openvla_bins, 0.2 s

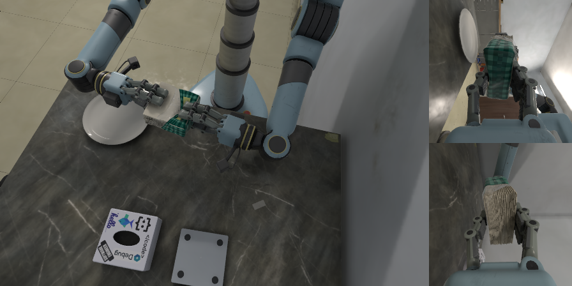R -130 -97 599, 93 34 -11, 6 -46 -89, 43. L -72 -69 594, -93 -34 11, 6 -45 -89, 33. Camera 1400, 5 -43 -90

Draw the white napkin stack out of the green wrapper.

131 129 128 128 129 128 85 128 128 128 128 128 128 61
